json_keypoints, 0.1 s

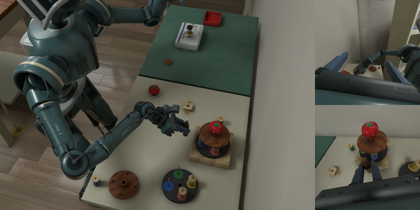R 561 -110 972, 71 29 -64, 38 -93 0, 21. L 404 157 1335, 10 -99 -7, -97 -8 -23, 110. Base. Camera 649 -834 1947, -18 63 -76, 96 27 0
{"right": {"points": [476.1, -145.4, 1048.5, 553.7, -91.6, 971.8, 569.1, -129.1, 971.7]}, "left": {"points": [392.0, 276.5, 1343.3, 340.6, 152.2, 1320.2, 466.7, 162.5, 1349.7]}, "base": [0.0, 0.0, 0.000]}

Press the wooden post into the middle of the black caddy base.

{"right": {"points": [482.3, -194.4, 1055.9, 565.3, -152.9, 979.2, 572.2, -171.7, 979.1]}, "left": {"points": [391.9, 276.5, 1343.3, 340.5, 152.2, 1320.3, 466.7, 162.5, 1349.7]}, "base": [-0.2, 0.0, 0.000]}
